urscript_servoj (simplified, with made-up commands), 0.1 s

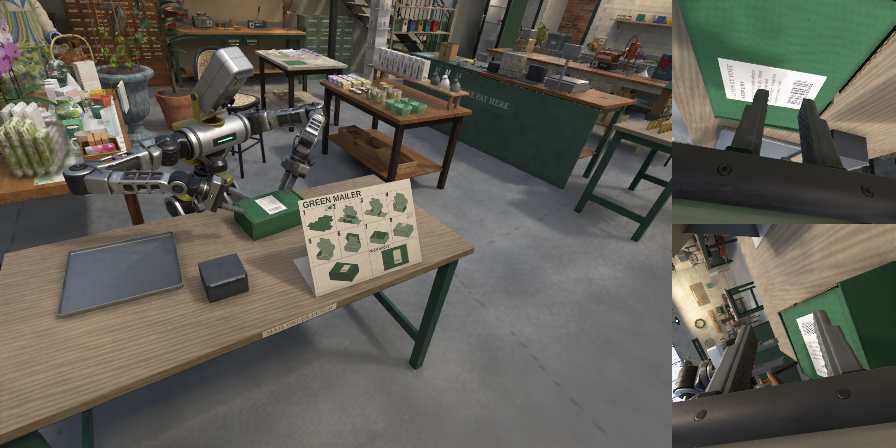R joints 65 90 -65 133 -80 25 79, 419 -197 160, 61 67 -42, -28 -32 -91, 50. L joints 107 28 -101 93 -53 66 131, 431 0 138, -14 -48 -87, 96 -29 0, 28. Torso joints 297. Base. Camera 1245 -890 806, -44 70 -56, 82 57 7
right: servoj([1.1269, 1.5721, -1.1349, 2.3288, -1.4021, 0.4386, 1.3776])
right: rq_move(138)
left: servoj([1.8718, 0.4959, -1.7545, 1.6184, -0.9222, 1.1587, 2.2779])
left: rq_move(191)
set_torso([0.297])
set_base([0.000, 0.000, 0.0000])

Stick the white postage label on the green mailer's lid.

right: servoj([1.1393, 1.6213, -1.1206, 2.3111, -1.2449, 0.4598, 1.2406])
right: rq_move(139)
left: servoj([1.9154, 0.6170, -1.7341, 1.6790, -0.8933, 1.2320, 2.2505])
left: rq_move(140)
set_base([0.000, 0.000, -0.0001])
